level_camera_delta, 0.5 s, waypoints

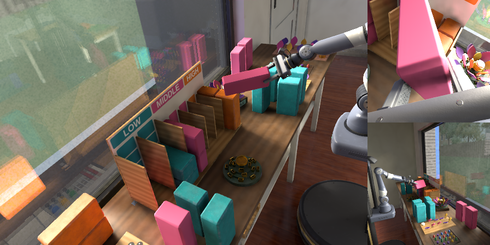R 300 716 1259, -82 53 22, -6 -46 89, 54. Base. Camera 1094, -9 60 80, 99 16 0

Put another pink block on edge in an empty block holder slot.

R451635379468536515497
